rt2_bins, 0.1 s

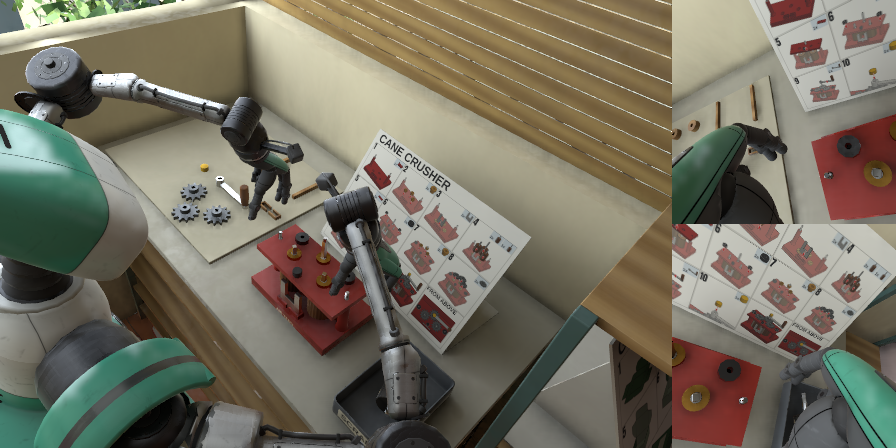R 482 -203 189, -23 11 -97, 90 -36 -25, 84, tips 15 -1 125, 23 96 127, 6 99 125, -10 40 67, -21 39 60. L 507 61 194, -25 -6 -97, -94 -21 26, 89, tips 15 6 124, 24 -99 126, 6 -99 125, -10 -41 67, -21 -39 59. Base. Camera 9 -489 846, 59 44 -68, 66 -74 9

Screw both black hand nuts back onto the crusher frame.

0 130 130 127 128 125 143 77 128 130 128 128 126 128 128 125 128 128 128 128 128 128 128 129 125 127 127 126 120 74 128 125 128 128 131 128 128 131 128 128 128 128 128 128 128 128 128 128
